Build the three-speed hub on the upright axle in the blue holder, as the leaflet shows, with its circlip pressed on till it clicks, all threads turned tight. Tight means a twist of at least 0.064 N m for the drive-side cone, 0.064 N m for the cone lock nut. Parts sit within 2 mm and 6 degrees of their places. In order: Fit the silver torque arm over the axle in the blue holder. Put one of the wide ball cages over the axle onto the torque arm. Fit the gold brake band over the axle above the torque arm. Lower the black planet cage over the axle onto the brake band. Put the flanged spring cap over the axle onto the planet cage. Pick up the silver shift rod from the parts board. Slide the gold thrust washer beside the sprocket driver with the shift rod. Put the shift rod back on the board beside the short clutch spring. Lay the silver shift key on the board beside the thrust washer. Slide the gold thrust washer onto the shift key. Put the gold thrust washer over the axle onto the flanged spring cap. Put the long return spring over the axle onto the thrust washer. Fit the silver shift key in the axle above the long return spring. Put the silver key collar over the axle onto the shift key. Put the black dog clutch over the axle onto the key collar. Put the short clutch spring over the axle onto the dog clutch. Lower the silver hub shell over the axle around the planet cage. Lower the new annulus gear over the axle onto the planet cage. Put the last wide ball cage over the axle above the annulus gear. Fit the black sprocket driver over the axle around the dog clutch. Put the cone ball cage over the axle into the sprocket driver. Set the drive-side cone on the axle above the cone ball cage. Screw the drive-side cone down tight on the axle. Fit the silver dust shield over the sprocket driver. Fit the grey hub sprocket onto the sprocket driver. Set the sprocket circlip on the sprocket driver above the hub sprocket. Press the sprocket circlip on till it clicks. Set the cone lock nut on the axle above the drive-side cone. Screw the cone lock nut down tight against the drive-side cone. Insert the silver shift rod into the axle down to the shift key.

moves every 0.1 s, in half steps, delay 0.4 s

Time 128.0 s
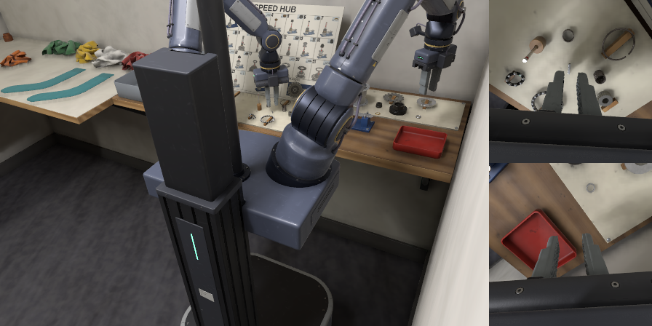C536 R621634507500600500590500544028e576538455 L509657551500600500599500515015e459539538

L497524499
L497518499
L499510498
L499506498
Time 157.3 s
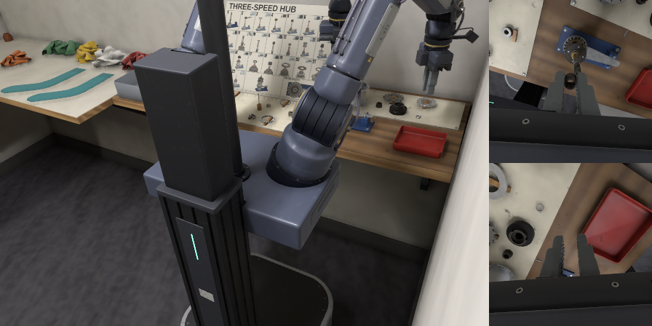C536 R621634507500600500503500400015e571536461 L560617529500600500596500473014e483542528

hold
hold
hold
L496498500
hold
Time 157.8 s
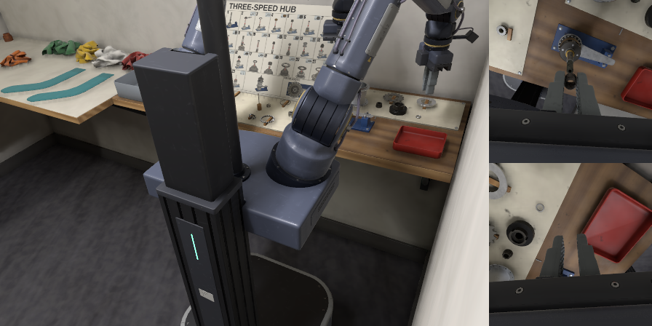C536 R621634507500600500503500400015e571536461 L562617528500600500596500473014e485543528

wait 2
L497502499
L497508499
L497516499
L496522497
L496530497
L497536499
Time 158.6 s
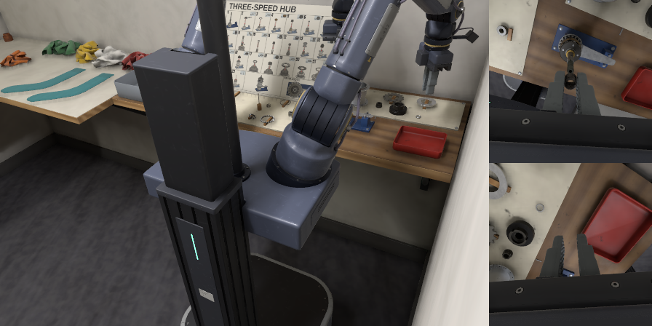C536 R621634507500600500503500400015e571536461 L562618528500600500596500473014e485543528

L497546499
L497554499
L496558500
L497552499
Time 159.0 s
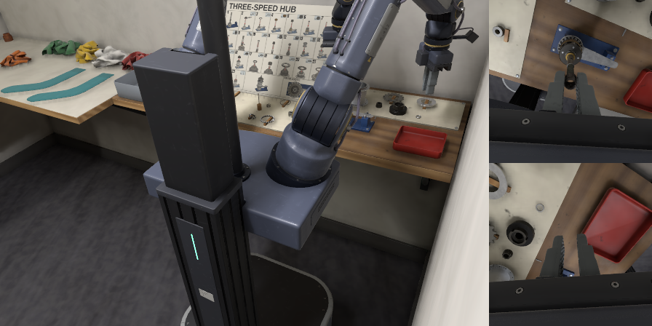C536 R621634507500600500503500400015e571536461 L562623528500600500596500473014e486543528

L497544499e514518513
L497532499
L497520499
L497510499
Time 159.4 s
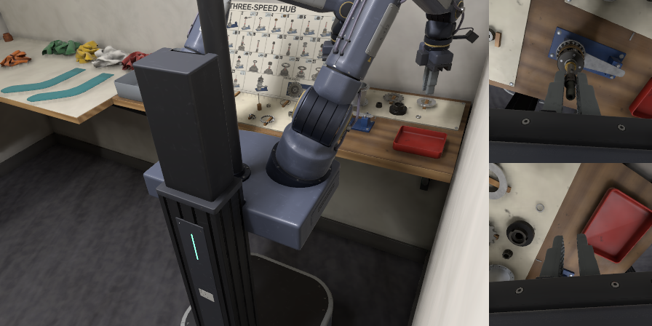C536 R621634507500600500503500400015e571536461 L562635528500600500596500473014e489547530

hold
hold
hold
L497498499500500500510
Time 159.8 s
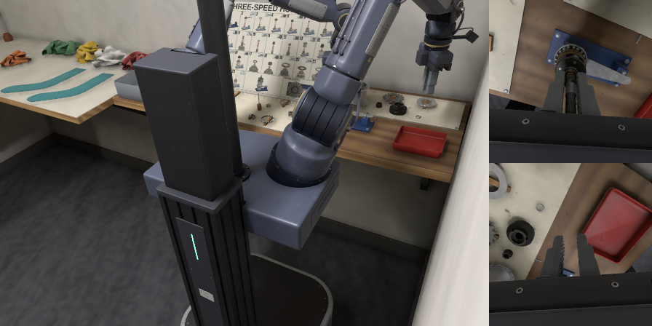C536 R621634507500600500503500400015e571536461 L562641528500600500596500473014e491549531

hold
hold
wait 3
R496500500500502500500
R492502502500508500500
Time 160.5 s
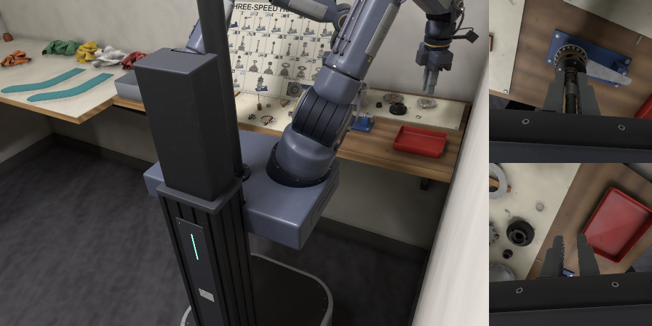C536 R621634507500600500503500400015e571536461 L562641528500600500596500473018e491549531

R487506505500520500500 L497494499
R482510509500532500500 L497484499
R475514513500544500500 L497466499
R470520515500556500500 L497448499
R466522517502564499500 L496430500
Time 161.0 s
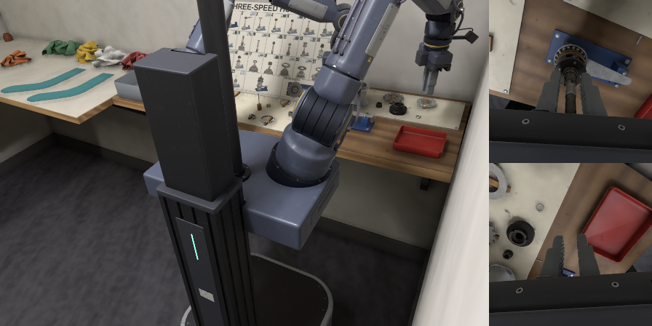C536 R621635507500600500501500400015e571536461 L562641528500600500596500473024e491549531

R463526519500570500500 L496410500
R463524521500570500500 L489412505500502500503
R463526521500570500500 L480428510
R463524521502570499500 L465458520500504500500
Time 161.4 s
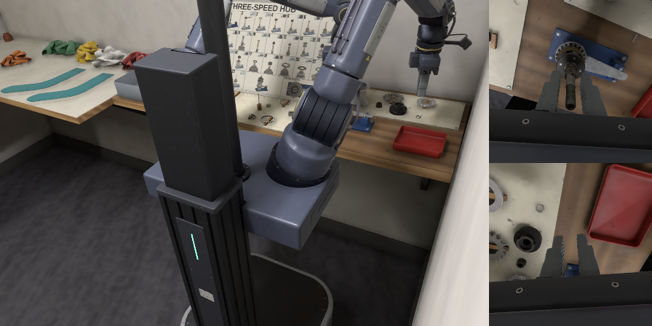C536 R617638510500600500471500404015e569536464 L562635528500600500596500473024e489547530

R463524519502570499500 L451490527500506500500
R461526520500572500500e467508546 L438520536500508500500
R463526519500570500500 L428544543500510500500
R463526521500572500500 L419560548500510500500
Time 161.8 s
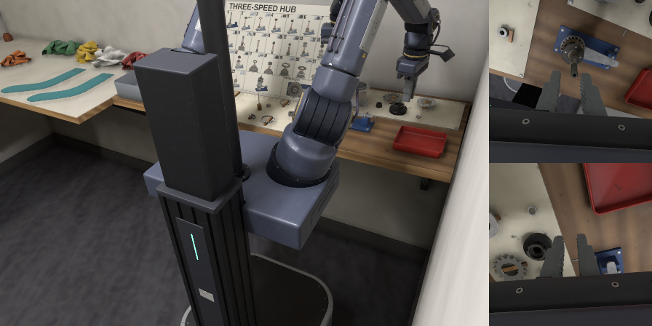C536 R610644514500600500429500429015e565537471 L560618529500600500596500472024e483542528

R463524521500572500500 L417564549500510500500e448500531
R463524521500570500500 L419564548500512500500
R464526518500568500500 L419566548500512500500
R470522515502560499500 L421564547500510500500
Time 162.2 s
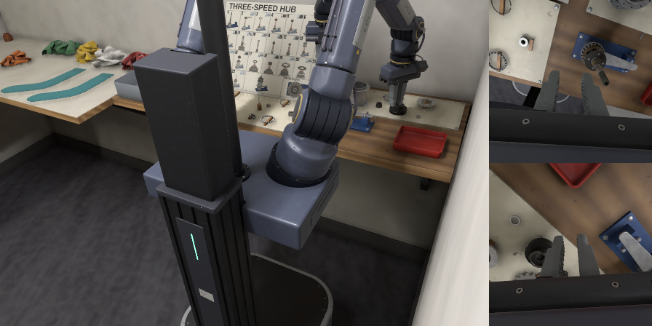C536 R602649518500600500404500472015e559538479 L549621536500600500595500467027e473539531

R473518514502552499500 L420564545501510502500
R479514511500540500500 L419564548501510502500
R485510505500526500500 L423562546500510500500
R493504504500514500500 L430556543500510500500
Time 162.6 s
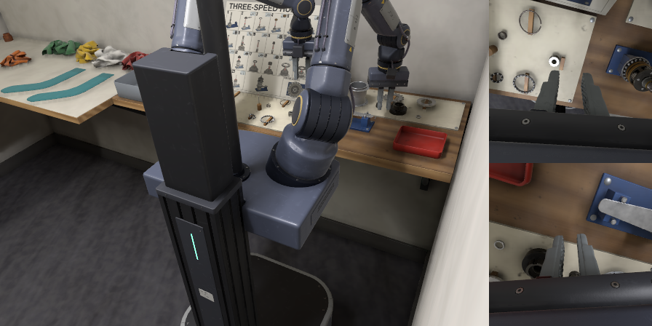C536 R595655523500600500402500522015e552541487 L532634547501600500592499460027e463539537

L439548535500508500500
R499498498 L456534524500506500500
L471522515
L484510508502502499500
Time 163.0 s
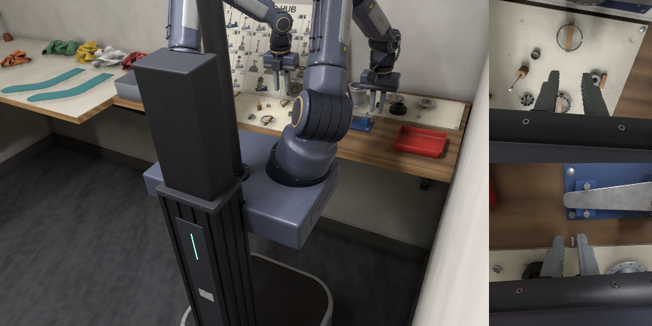C536 R591658525500600500414500551015e547543492 L514649558500600500588500453027e455541543

hold
L497500499
hold
hold
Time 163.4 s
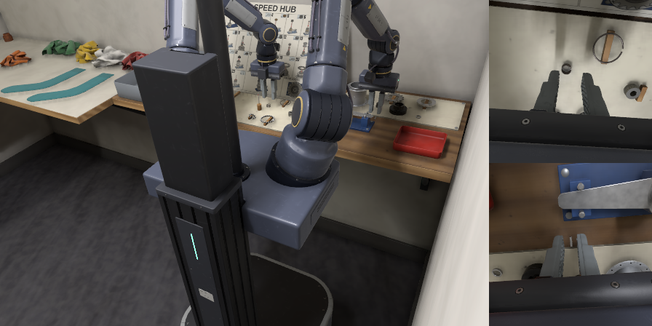C536 R591658525500600500414500551015e546543492 L507656562500600499586499449027e452543545

hold
hold
R501500497 L503498496
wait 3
R497506499500502500500
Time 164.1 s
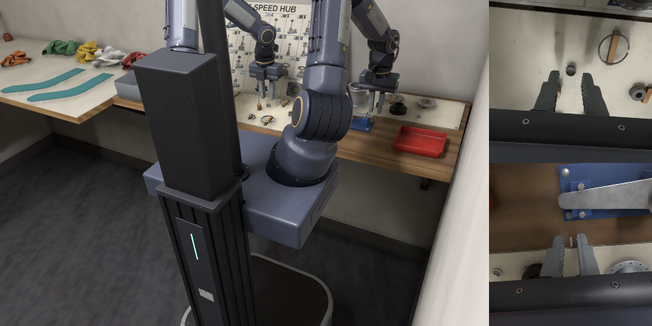C536 R591658525500600500414500551015e547543492 L506656563501600500586499449027e452543545

R497514499500504500500
R499522498500506500500
R499526498502506499500
R499524498
R499518498500502500500
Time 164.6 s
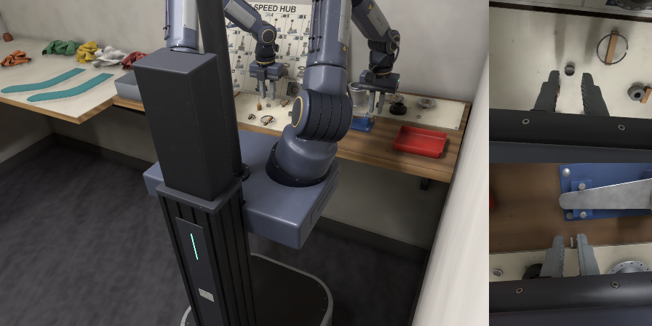C536 R591659525500600500414500552015e547544493 L506656562501600500586499449027e452543545

R499510498
R497506499
hold
R499500498
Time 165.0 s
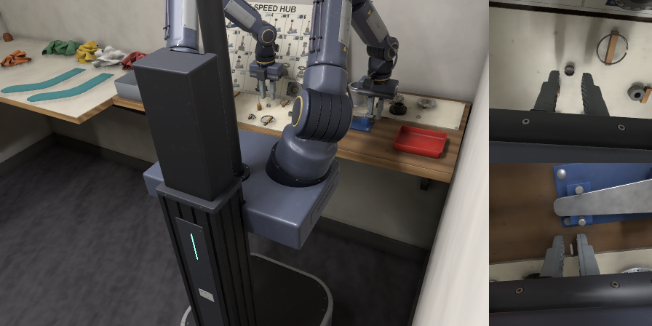C536 R591664525500600500416500555015e548547496 L506656563501600500586499449027e452543545

hold
hold
hold
R502500499500500500485
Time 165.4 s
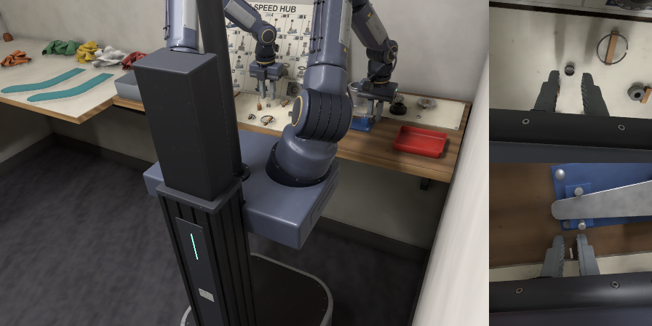C536 R591666525500600500417500555015e548547496 L506656563501600500586499449027e452543545

hold
hold
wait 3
R499498498
R499492498
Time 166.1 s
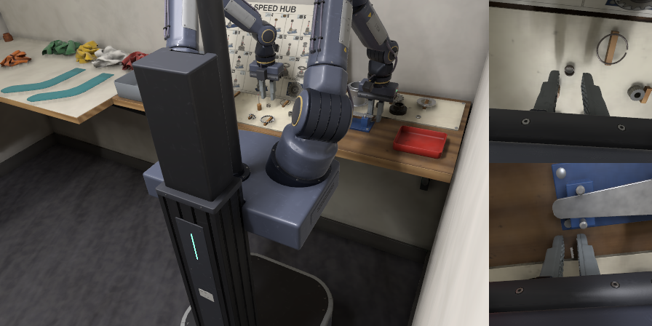C536 R591666525500600500417500555008e548548496 L506656563501600500586499449027e452543545

R499484498
R499466498
R499448498
R497430499502496499500
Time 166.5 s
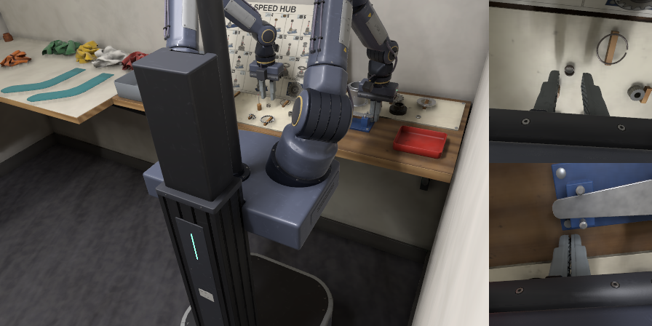C536 R591665525500600500417500555001e548547496 L506656563501600500586499449027e452543545

R496422500500488500500
R494422501500474500500
R490428503500462500500
R486444503500448500500
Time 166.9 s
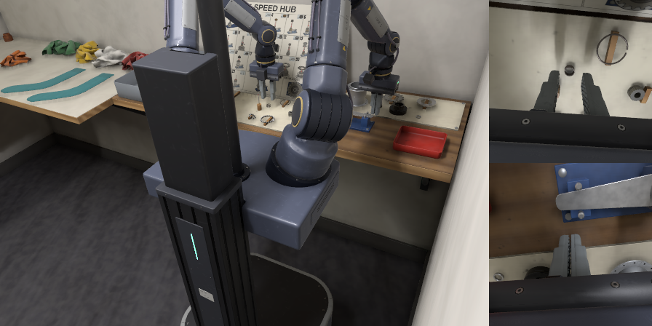C536 R591658525500600500416500555001e546544493 L506656563501600500586499449027e452543545

R482460505500436500500
R479470508500426500500
R478472509500422500500
R479474506500422500500
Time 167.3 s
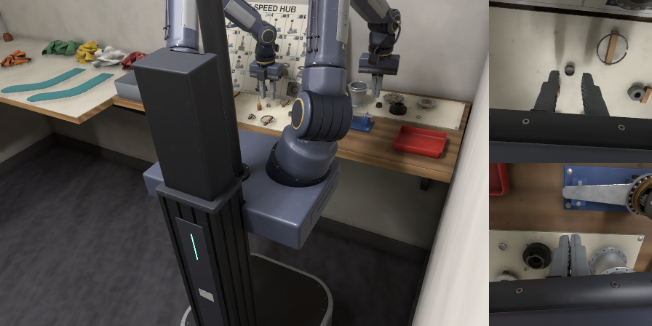C536 R589643526500600501407500537001e543537484 L506656562501600500586499449027e452543545

R479476506500422500500
R477476507500420500500
R477474507500420500500
R479474506500424500500
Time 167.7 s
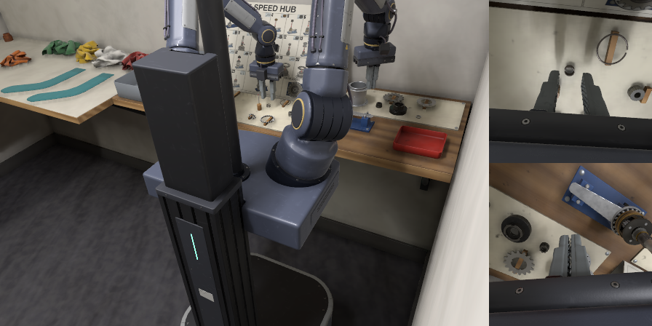C536 R585637528500600501401500486001e545534477 L506656563501600500586499449027e452543545

R479474506500422500500
R479476506500422500500
R479474506500420500500
R479474506500420500500
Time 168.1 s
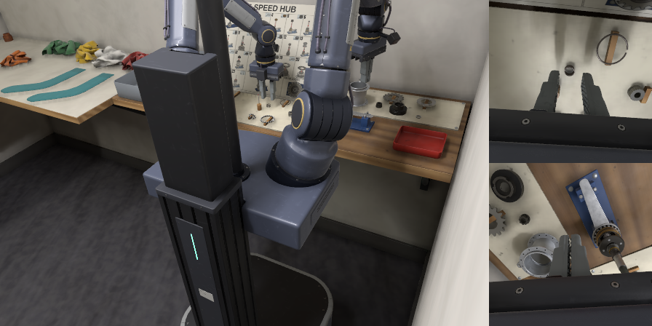C536 R580631530500600501429500430001e548531471 L506656563501600500586499449027e452543545

R479476506500424500500
R477476507499422498500
R477478507499422498500
R477482507500422500500
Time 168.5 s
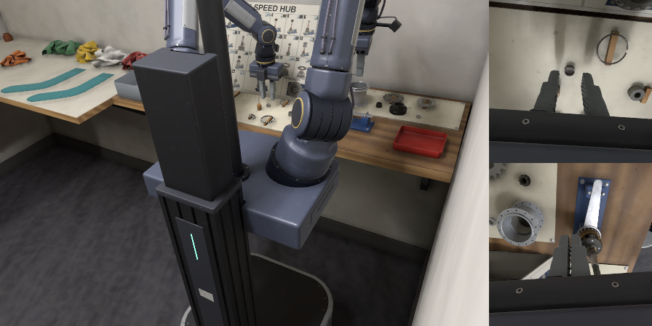C536 R577627531500600501471501404001e550531467 L506656563501600500586499449027e452543545

R479486506500422500500
R479490506500422500500
R480494506500426500500
R480498506500436500500
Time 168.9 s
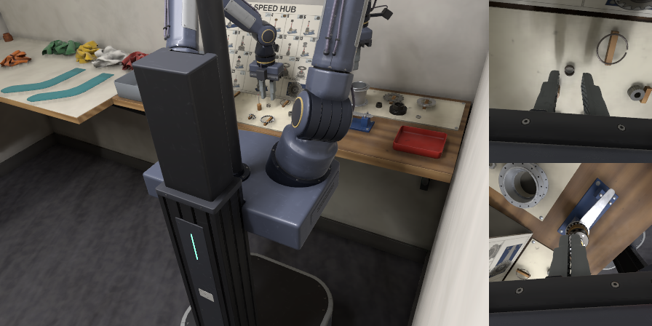C536 R572622533500600500532500405001e553530464 L506656563501600500586499449027e452543545

R484498504500448500500
R487500502500464500500
R494498501500478500500
hold
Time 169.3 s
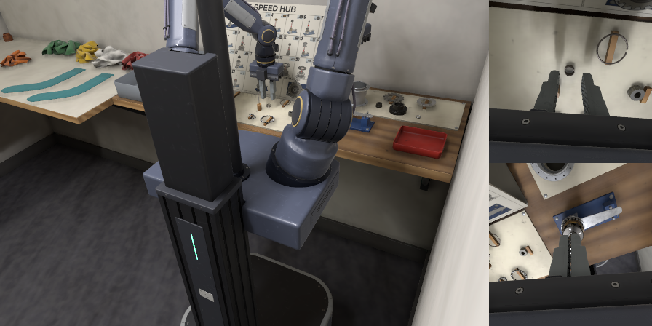C536 R568621535500600500571500429001e554530464 L506656563501600500586499449027e452543545

R499498498500496500500
hold
hold
hold
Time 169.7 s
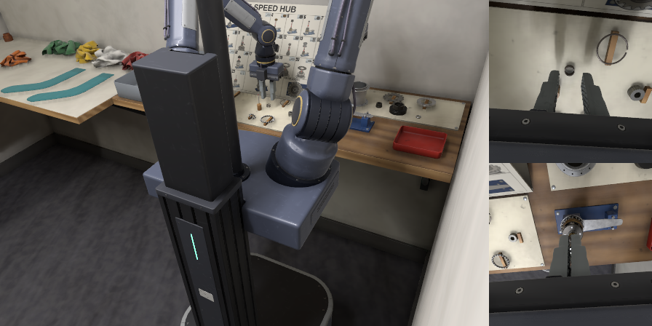C536 R566620536500600500585500448001e555531464 L506656563501600500586499449027e452543545

R499506498
R499516498
R498530496
R499540498
R498548496
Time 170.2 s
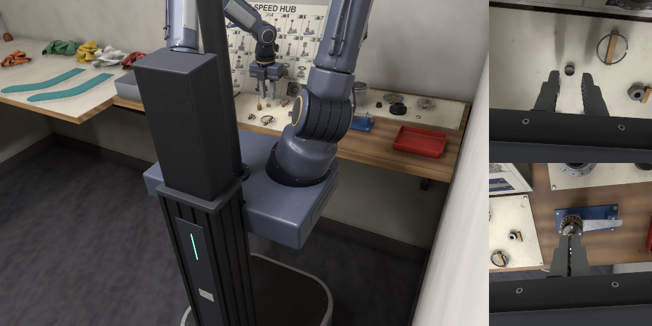C536 R566621536500600500586500449001e555531464 L506656563501600500586499449027e452543545

R498548496
R498540496
R500532496
R498520496
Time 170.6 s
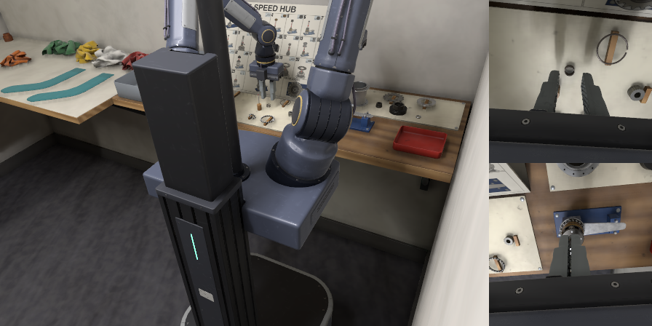C536 R566627535500600500586500449001e555532466 L506656562501600500586499449027e452543545

R498510496
hold
hold
hold
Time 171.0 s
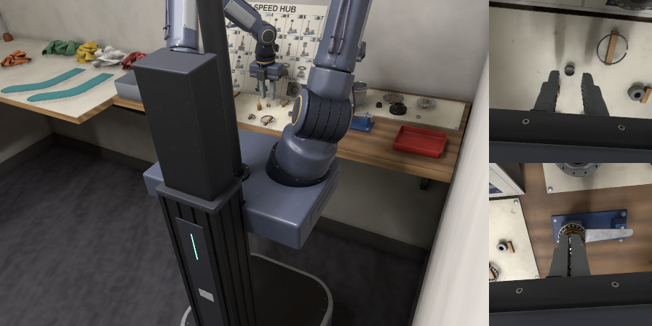C536 R566635535500600500586500449001e556533470 L506656563501600500586499449027e452543545

R498500496
R496500493
R495498491
R496498493
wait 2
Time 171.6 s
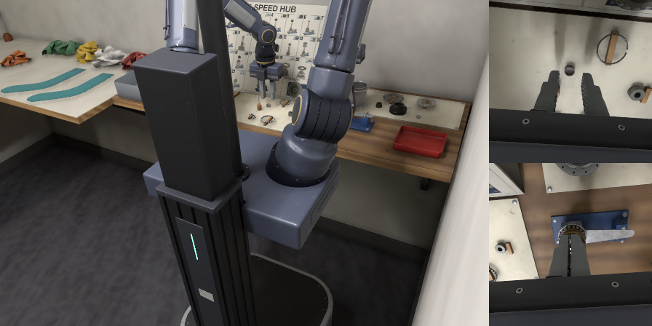C536 R566636535500600500586500449001e556533471 L506656563501600500586499449027e452543545

hold
R497498495
R496498493
R495498489
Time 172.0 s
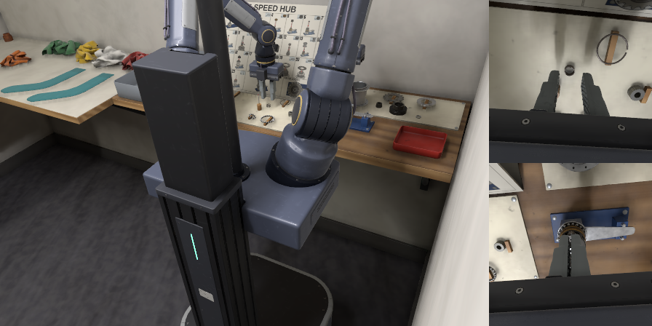C536 R565637534500600500586500449001e556533470 L506656563501600500586499449027e452543545

R494500488
R494500488
R495498491
R495498496
hold
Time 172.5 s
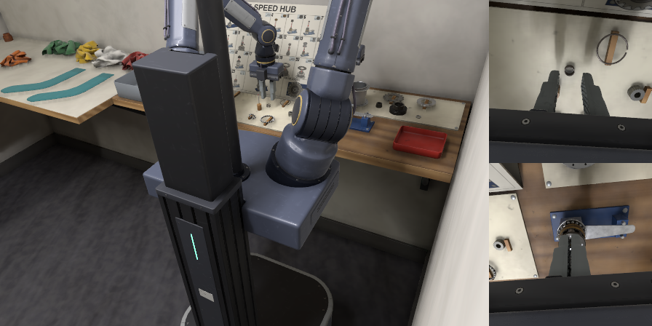C536 R565636533500600500586500449001e556533469 L506656563501600500586499449027e452543545

hold
R498498496500500500512
hold
hold
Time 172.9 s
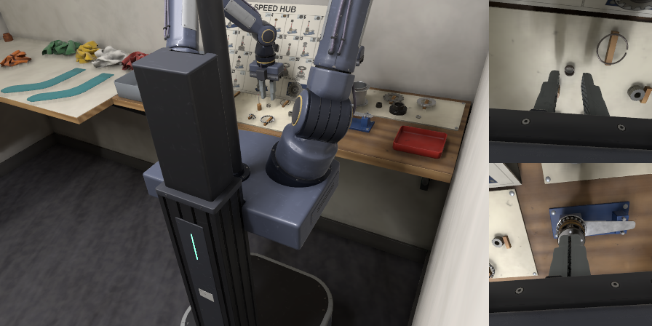C536 R564636531500600500586500449001e555532468 L506656563501600500586499449027e452543545

hold
hold
R499490498
R499476498
R499454498
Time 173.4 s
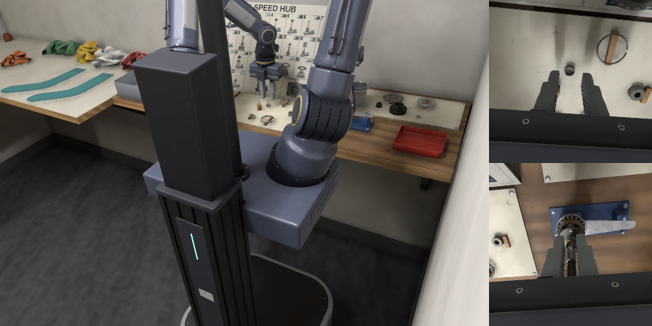C536 R564636531500600500586500448013e555532468 L506656562501600500586499449027e452543545

R499436498
R504424498500498500500
R512420496500494500514
R524438494500488500500
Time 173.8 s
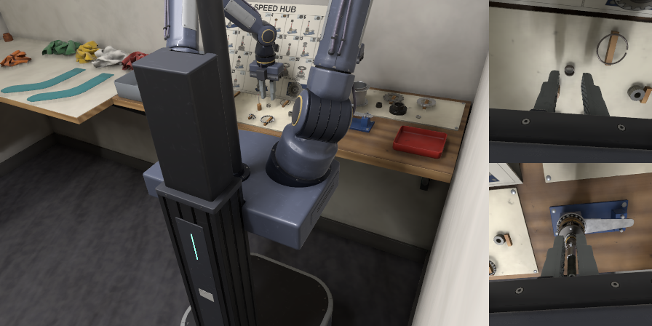C536 R564633531500600500586500448013e555532466 L506656563501600500586499449027e452543545

R537464493500482500500
R555500490498474501500
R568528488498468501500
R579550487500462500500
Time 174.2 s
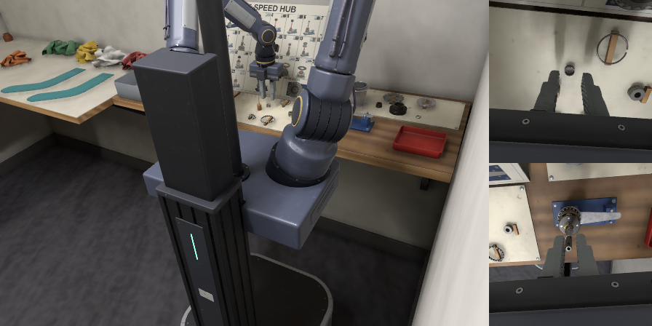C536 R565619531500600501587500451013e555530460 L506656562501600500586499449027e452543545

R580558486501460497500
R582560485501460497500
R582562485500460500500
R583562487500460500500
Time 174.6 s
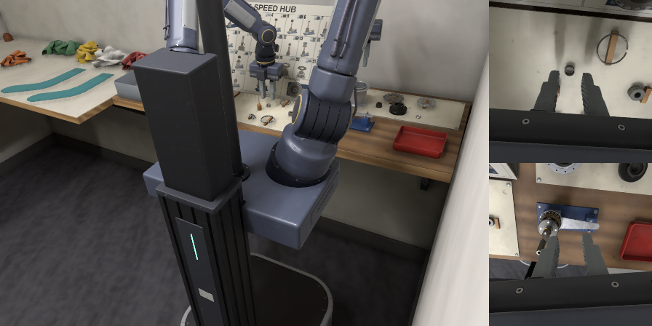C536 R577620529499600500595501468027e559530459 L506656563501600500586499449027e452543545

R583562487500458500500
R583560487501458497500
R580560486501460497500
R580560486502460499500
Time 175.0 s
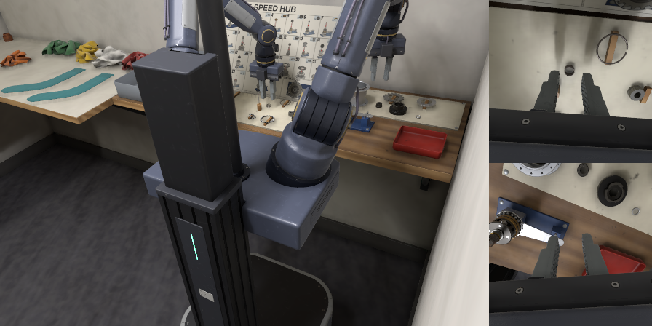C536 R594632527499600500600501496027e566534463 L506656562501600500586499449027e452543545

R576556486502464499500
R568548488502468499500
R554538491500474500500
R535524493499482498500
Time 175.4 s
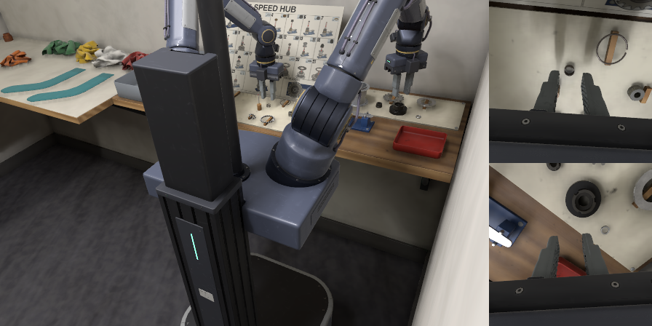C536 R611645524500600500597500525027e576542468 L506656562501600500586499449027e452543545

R522516495501488497500
hold
R504502498500498500500
hold
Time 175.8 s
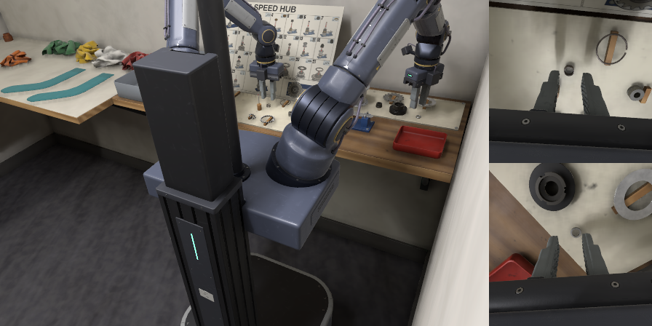C536 R624655522499600500589501546027e586551471 L506656562501600500586500449027e452543545

hold
hold
hold
R497496499
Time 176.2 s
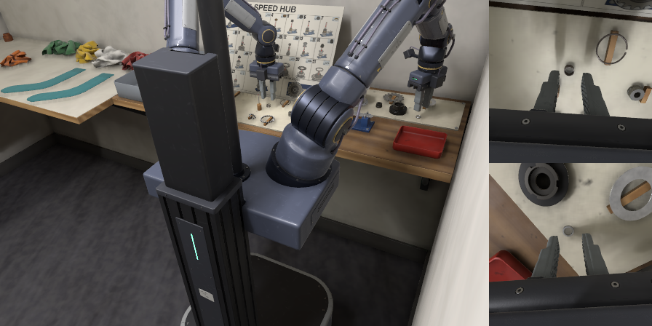C536 R626657522500600500587500549027e587552471 L506656562501600500586500449027e452543545

hold
hold
R497498499
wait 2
R497506499
R496512497
R496522497
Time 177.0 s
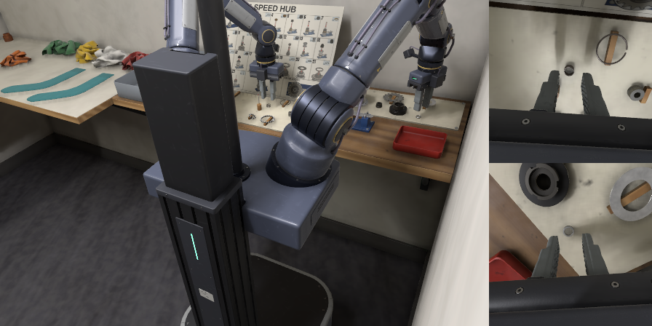C536 R626656522500600500587500549027e587552471 L506656562501600500586500449027e452543545

R496528497
R495526498
R495520498
R496512497
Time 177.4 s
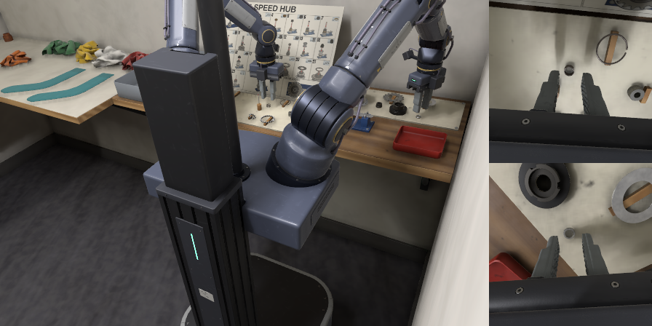C536 R625658522500600500587500549027e587553471 L506656562501600500586500449027e452543545

R499506498
hold
hold
R497498499502500499472
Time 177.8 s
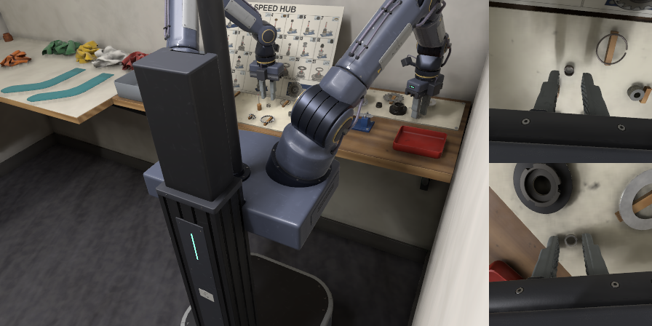C536 R625663522500600500587500549027e588555473 L506656562501600500586500449027e452543545

hold
R497498499500500500500
hold
hold
hold
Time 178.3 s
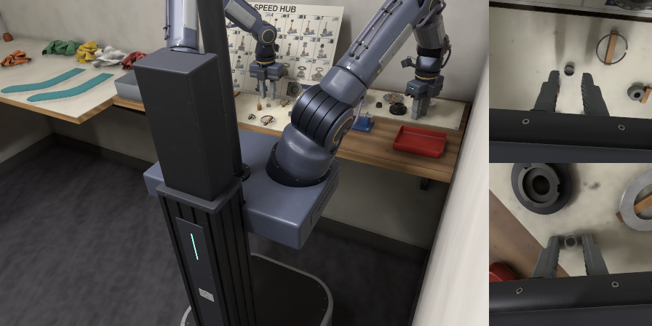C536 R625664522500600500587500549027e589555473 L506656562501600500586500449027e452543545

R499498498
R499494498
R497486499
R491472500
R482456500
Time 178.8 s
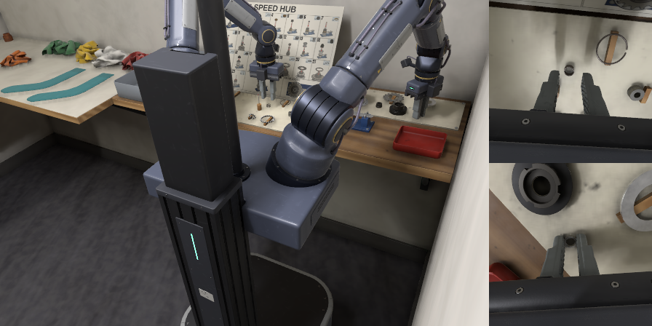C536 R625664522500600500587500549014e589555473 L506656562501600500586500449027e452543545

R467442501
R450432503
R432428508
R419426508
